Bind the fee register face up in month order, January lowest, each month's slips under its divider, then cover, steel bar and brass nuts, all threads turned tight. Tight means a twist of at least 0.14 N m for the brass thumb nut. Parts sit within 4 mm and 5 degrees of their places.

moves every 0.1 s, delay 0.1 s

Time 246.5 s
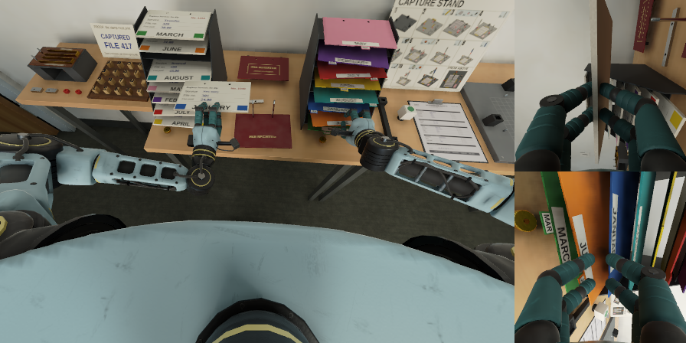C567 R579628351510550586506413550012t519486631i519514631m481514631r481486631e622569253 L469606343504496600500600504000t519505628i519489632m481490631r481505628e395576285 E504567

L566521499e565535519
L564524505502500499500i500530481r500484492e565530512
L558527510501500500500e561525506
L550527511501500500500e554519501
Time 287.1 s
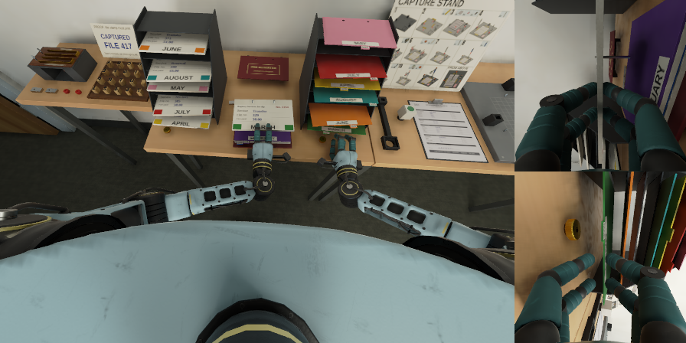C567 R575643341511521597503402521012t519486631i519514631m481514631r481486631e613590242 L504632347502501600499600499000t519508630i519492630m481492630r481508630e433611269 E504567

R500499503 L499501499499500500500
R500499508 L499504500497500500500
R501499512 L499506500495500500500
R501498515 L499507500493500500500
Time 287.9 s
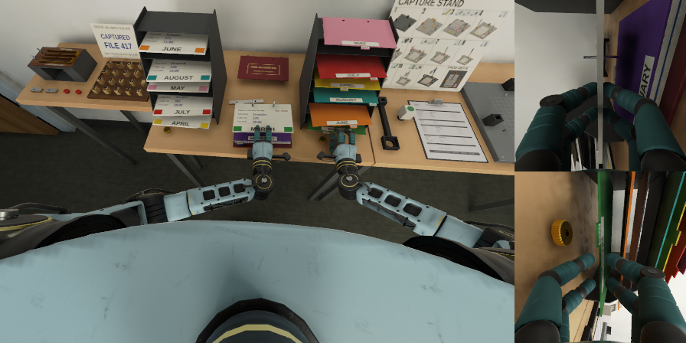C567 R576643348511521597502402520012t519486631i519514631m481514631r481486631e611591244 L504636347502512599499599488000t519508630i519492630m481492630r481508630e432611269 E504567

L500507500493500500500
R500499503t500505500i500495500m500494500 L499505500494500500500
Rt500505500i500495500m500494500r500505500
Rt500505500i500495500m500495500r500505500 L499501499r500480490
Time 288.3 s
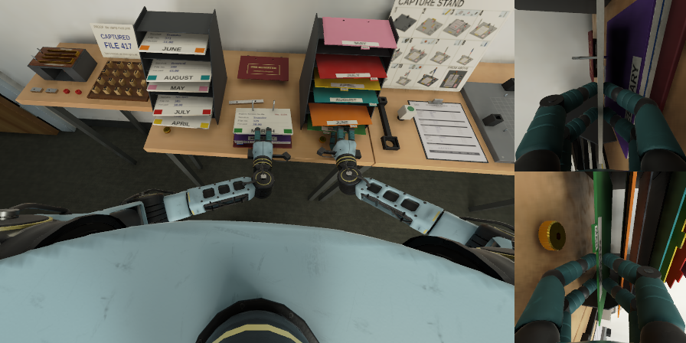C567 R576643351511521597503402521003t519490631i519510631m481509631r481490631e610592246 L504639347502521598498598479000t519508630i519492630m481492630r481508630e433612268 E504567

Rt500500499i500495500m500499499
Rt500504498i500493497m500492496r500506497
Rt500511494i500484491m500482490r500515492
Rt500518491i500476484m500474484r500524485
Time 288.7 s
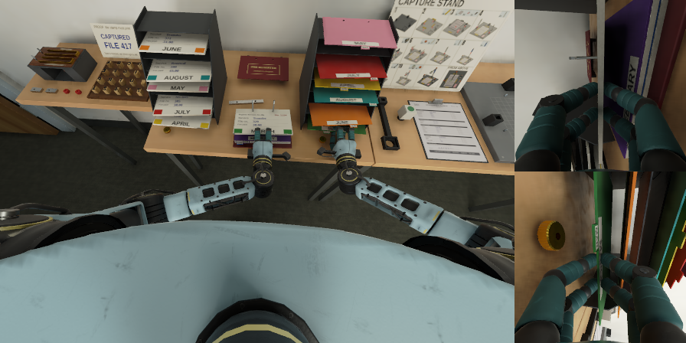C567 R576643351511521597503402521000t519492631i519507632m481507631r481492631e610592246 L504640348502523597498597477000t519508631i519492630m481492630r481508630e433612268 E504567

Rt500518490i500475484m500474484r500525484
Ri500476485 L499499499500500500500t500490496i500521487m500520489r500485493
Rt500517491 L499499499498500500500t500497499i500508497m500507497r500495498
R499499498 L499499499496500500500t500501500i500499500m500499500r500501500
R499498493m500475485 L499500499494500500500t500503500i500497500m500497500r500503500
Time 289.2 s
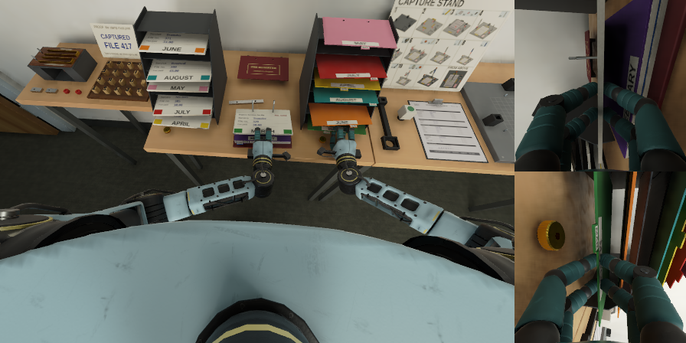C567 R576643351511521597502402520000t519493630i519506630m481506631r481493631e610592246 L504640348502524597498597476001t519509631i519491630m481491630r481509630e433612268 E504567

R499496485 L499500499493500499500t500504500i500496500m500497500r500504500
R498494472501499500500 L499500499493500499500
R498492460502498500500 L499499499494500499500i500499500
R497491451504498499500 L499499494496500500500
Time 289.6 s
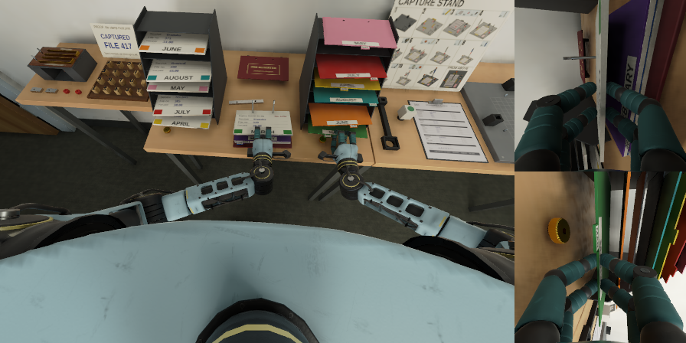C567 R576642345511520597502402520000t519493630i519506630m481506631r481493630e612590244 L504640347502532595499595468009t519513631i519488630m481488630r481513631e432612268 E504567

R497490447505498499500 L498499489
R497491445507498499500e511482482 L498498483t500499499
R495492445508498499500e509485484 L497497479
R490496445508499499500e504493485 L493495479
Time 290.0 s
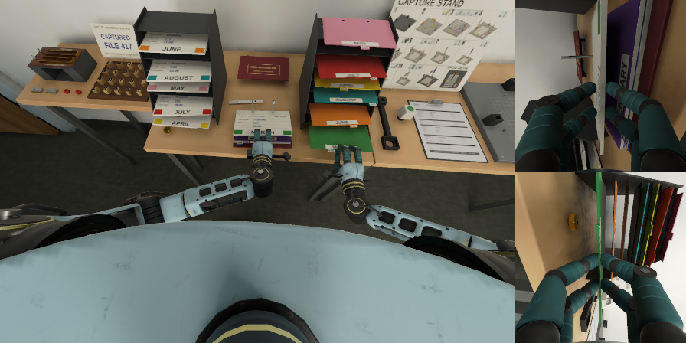C567 R575639327508515599501401515000t519493630i519506631m481506631r481493630e617584236 L504640344503534594499594466009t519513631i519488630m481488631r481514631e431612267 E504567

R481499448507499500500 L484494481r500499500
R464499459506499500500 L468493489501501500500t500501500i500499500m500499500e467494494
R448496472505498500500 L452492497502501500500m500498500r500501500e453487495
R437488487505498499500 L441491503502502500500t500502501i500498501e445481496
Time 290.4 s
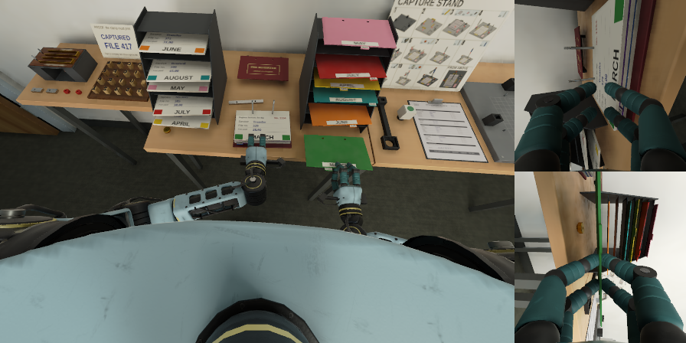C567 R567638311507508599501400508000t519494630i519506631m481506631r481494630e617583231 L497638339503534594498594466009t519513630i519487630m481488631r481513630e425612264 E504567

R435480496504498499500 L437489507502502500500e442475494
R437473505504499500500 L437485508503502500500e443470493
R439471511503498500500 L437483507503502500500e445464492
R441471519503498500500 L436487505503502500500r500500501e447460490
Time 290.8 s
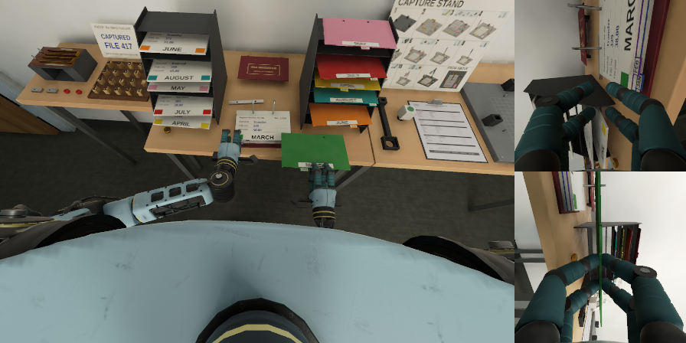C567 R546632310506503600500400503000t519494630i519506631m481506631r481494630e608595230 L476634341506532595498595468012t519515631i519486631m481486631r481514630e405604262 E504567

R443473526 L435494504503502500500e452457488
R447477535502498500500 L435503504e459458487
R450483542502498500500 L436510503502501500500e467460488
R454489549502498500500 L438516504
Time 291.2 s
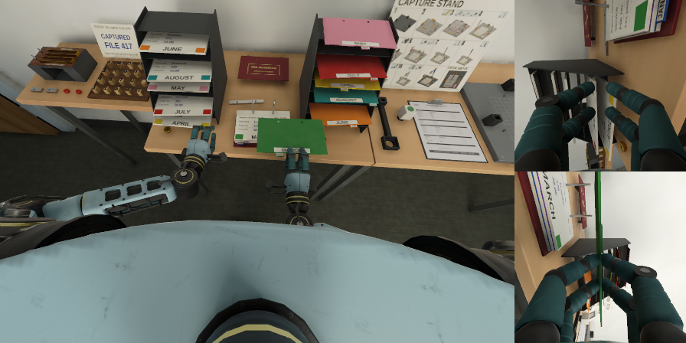C567 R527623320504501600500400501000t519494630i519506631m481506631r481494630e595606235 L454632342509529595497596471013t519515631i519486631m481486631r481514631e388589258 E504567

R458494552502498500500 L439520505501501500500
R464500552 L445521508
R471504548 L452519510
R479507537t500515492i500475484m500474484r500523486 L466514511
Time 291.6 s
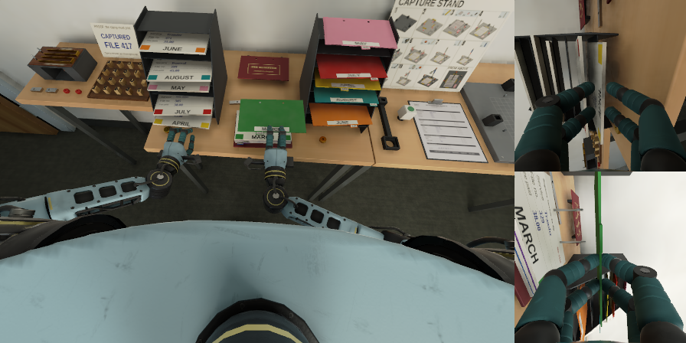C567 R512621338503498600499400498000t519494630i519506631m481506631r481494630e579613246 L434639345510528595497596472013t519515631i519486631m481486631r481514631e381578254 E504567

R488507524 L478509510
R495506512 L490504506
hold
R501501501 L500499500
